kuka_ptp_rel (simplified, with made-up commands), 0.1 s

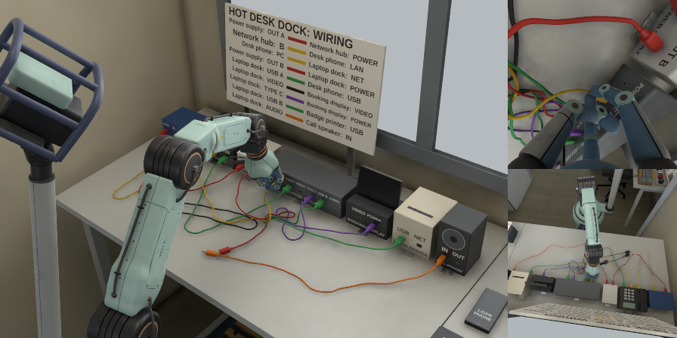R joints -13 21 80 -8 50 17, 613 121 42, 28 1 -96, 96 1 28, 13, tips 0 28 102, 7 1 146, -8 1 146. Torso joints 41. Base. Camera -504 -883 1179, 59 56 -58, 65 -76 -7

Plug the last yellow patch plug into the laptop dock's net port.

PTP_REL {A1 0.13, A2 0.37, A3 -0.70, A4 0.12, A5 0.32, A6 -0.22}
GRIP(19.4)
SET_index({index_x -0.5, index_y 2.3, index_z 0.3})
SET_middle({middle_x -0.4, middle_y 3.7, middle_z 0.9})
